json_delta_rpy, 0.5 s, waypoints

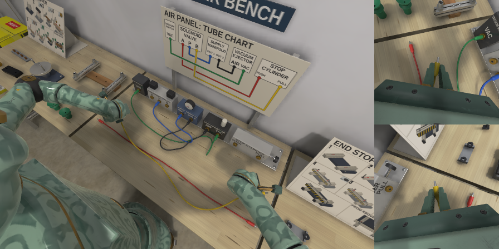R 485 -419 95, 36 -48 -80, -80 -60 0, 12. L 436 304 99, 27 51 -82, 88 -48 -1, 12. Base. Camera 193 -231 811, 46 27 -85, 56 -83 4

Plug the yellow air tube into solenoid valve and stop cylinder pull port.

{"right": {"position": {"x": 73.6, "y": 38.4, "z": -0.3}, "rotation": {"roll": 0.0, "pitch": -0.1, "yaw": 29.7}, "grip": 0.00}, "left": {"position": {"x": 98.6, "y": -90.0, "z": -1.7}, "rotation": {"roll": -0.3, "pitch": -0.2, "yaw": -34.4}, "grip": 0.00}, "base": {"forward": -0.2, "left": 0.0, "turn_left": 0.0}}
